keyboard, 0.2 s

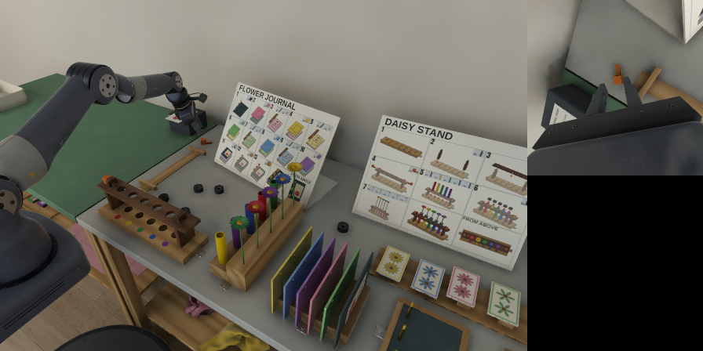R -263 651 1184, 29 92 24, 18 20 -96, 32. Base. Camera 727, -1 60 80, 100 2 0

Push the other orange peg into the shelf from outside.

> d1 f3 k2 q7 l4
